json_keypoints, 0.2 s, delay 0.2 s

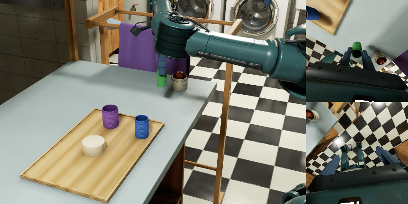R 386 -157 327, 0 0 -100, 0 -100 0, 110. L 517 257 141, -1 0 -100, 76 -65 -1, 32. Base. Camera -340 1045 633, 67 -58 -47, -66 -75 0
{"right": {"points": [385.7, -156.9, 446.6, 385.7, -91.9, 326.5, 385.7, -221.9, 326.6]}, "left": {"points": [519.0, 256.5, 260.7, 537.2, 239.8, 140.4, 497.6, 273.8, 141.0]}, "base": [0.0, 0.0, 0.000]}

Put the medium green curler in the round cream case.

{"right": {"points": [385.8, -157.0, 446.4, 385.8, -92.0, 326.5, 385.8, -222.0, 326.4]}, "left": {"points": [555.2, 174.9, 260.6, 570.1, 161.1, 140.5, 538.0, 188.7, 140.8]}, "base": [0.0, -0.2, 0.000]}
